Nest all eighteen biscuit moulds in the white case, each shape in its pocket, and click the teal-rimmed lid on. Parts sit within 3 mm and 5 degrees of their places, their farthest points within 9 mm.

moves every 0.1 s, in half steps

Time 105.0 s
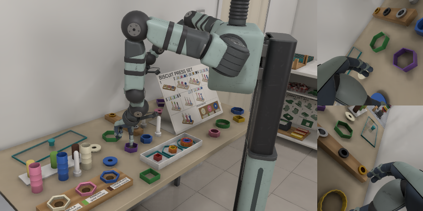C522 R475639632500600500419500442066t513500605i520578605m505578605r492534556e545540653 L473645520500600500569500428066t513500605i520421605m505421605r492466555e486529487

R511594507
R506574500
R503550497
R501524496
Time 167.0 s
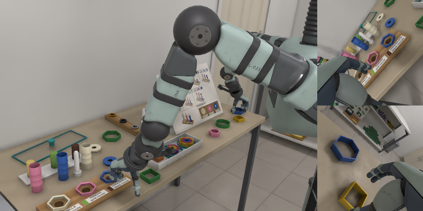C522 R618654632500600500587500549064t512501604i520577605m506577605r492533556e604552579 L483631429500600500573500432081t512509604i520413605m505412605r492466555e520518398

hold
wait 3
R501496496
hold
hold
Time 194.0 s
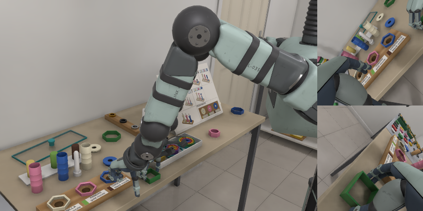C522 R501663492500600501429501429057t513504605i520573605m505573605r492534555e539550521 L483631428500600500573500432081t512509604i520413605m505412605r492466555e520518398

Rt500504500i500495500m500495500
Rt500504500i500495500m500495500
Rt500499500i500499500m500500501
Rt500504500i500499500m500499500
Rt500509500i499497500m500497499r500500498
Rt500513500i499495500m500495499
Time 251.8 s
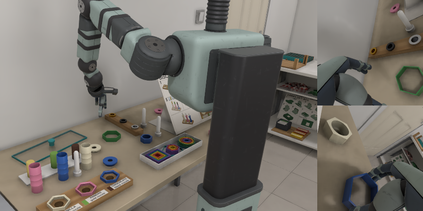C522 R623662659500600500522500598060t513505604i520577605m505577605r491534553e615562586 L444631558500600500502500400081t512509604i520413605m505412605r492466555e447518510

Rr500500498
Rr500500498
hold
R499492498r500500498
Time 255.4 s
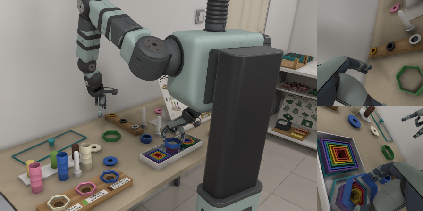C522 R524654539499600498402500522060t512504604i520577605m505577605r491536547e576567590 L443631558500600500502500400081t512509604i520413605m505412605r492466555e447518510

hold
R502500499
hold
R502500499
R504502499
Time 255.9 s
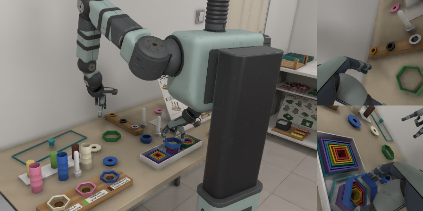C522 R524654539499600498402500522060t512504604i520577605m505577605r491536547e577567590 L443631558500600500502500400081t512509604i520413605m505412605r492466555e447518510

hold
R504502499t501513500
hold
hold
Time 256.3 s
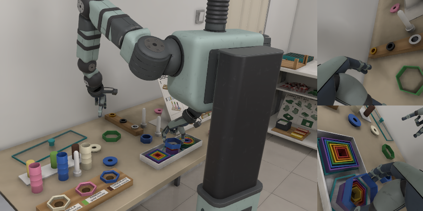C522 R525654539499600498402500522060t512504604i520577605m505577605r491536547e577567590 L443631558500600500502500400081t512509604i520413605m505412605r492466555e447518510

R502502494504500499500
R500504492507502498500
R500508492
R501510496502500499500
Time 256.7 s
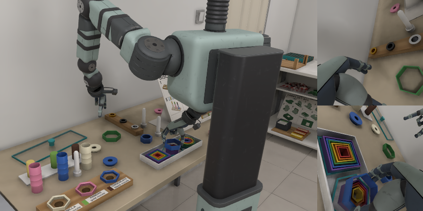C522 R525655538501600501403500522060t512504604i520577605m505577605r491536547e575569589 L443631558500600500502500400081t512509604i520413605m505412605r492466555e447518510

R502516499
R502522499
R502522499
R502518499
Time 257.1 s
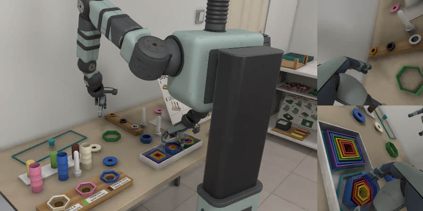C522 R525660539501600502402501522060t512504604i520577605m505577605r491536547e574572588 L443631558500600500502500400081t512509604i520413605m505412605r492466555e447518510

R502512499
R502508499t502513500
R502504499
hold
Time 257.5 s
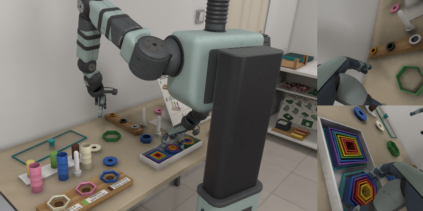C522 R525661539501600502402501522060t513504605i520577605m505577605r491536547e573573587 L443631558500600500502500400081t512509604i520413605m505412605r492466555e447518510

hold
Rt500510500i500496501m500495500 L512518503500498500500
R502502499500498500500t500503500i500499500m500498500 L522538510500496500500
Rt500499500i500501500m500501500 L533558517500492500500
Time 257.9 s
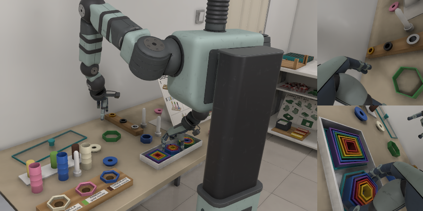C522 R525662539501600501402501521061t513504604i520578605m505577605r491536547e573573587 L446636560500600500504500400081t512509604i520413605m505412605r492466555e448521513

L538568519499490502500
Rt500499500i500501500m500501500 L538570519499490502500
Rt500499500i500501500m500501500 L535562518500492500500
Rt500497500i500503500m500503500 L528548512500494500500
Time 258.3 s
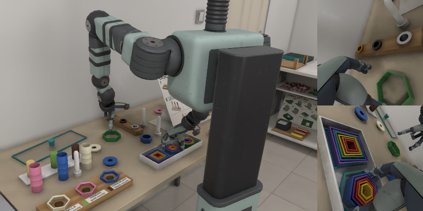C522 R525662539501600501402501521064t513502604i520579605m505579605r491536547e573573587 L453650564500600500510500401081t512509604i520413605m505412605r492466555e451534520

R501498496t500494500i500504500m500504500r500499502 L521532508
R501490496i500503500r500498505 L512516503
R501480498499502502500t499497500i500501500m500501500r500498505
R502466499i500499500r500498505
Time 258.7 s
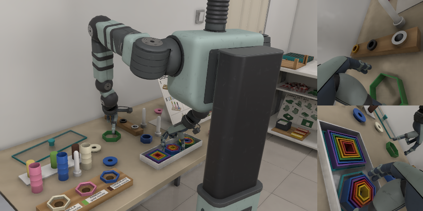C522 R525659539500600501402500522073t513497604i520582605m505582605r491534551e574572588 L455653565500600500511500401081t512509604i520413605m505412605r492466555e452538523

R506460502r500499504e515472512
R522466518e535466516
R541476538r500500502e558466516
R560480556e579456515
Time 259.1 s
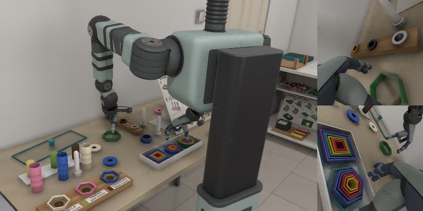C522 R530652544500600501402500522073t513497604i520581605m505582605r491533555e581565591 L455653565500600500511500401081t512509604i520413605m505412605r492466555e452538523

R571478565e598442512
R574476570
R573478567
R568478562
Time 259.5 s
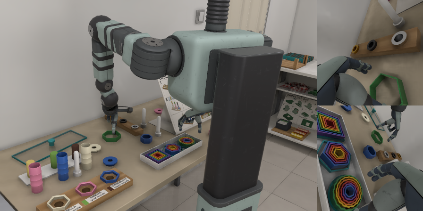C522 R545648559500600501403500522073t513497604i520581605m505582605r491533555e602553592 L456653565500600500511500401081t512509604i520413605m505412605r492466555e452538523

R560480556500500500500
R545484541
R532490527500500500500
R517496513
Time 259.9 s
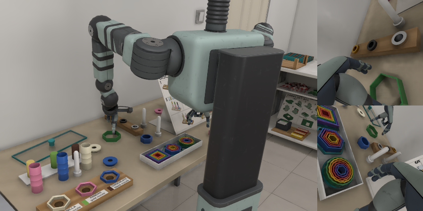C522 R554645566499600500403499522073t513497604i520581605m505582605r491533555e614543588 L456653565500600500511500401081t512509604i520413605m505412605r492466555e452538523

R505498503
hold
hold
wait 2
R499498498
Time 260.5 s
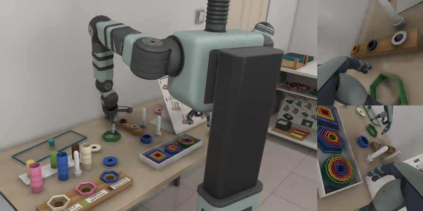C522 R554645567500600500403499522073t513497604i520581605m505582605r491533555e615542588 L455653565500600500511500401081t512509604i520413605m505412605r492466555e452538523

hold
hold
R499498498
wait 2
L491514495502498501500
L485526496502496501500
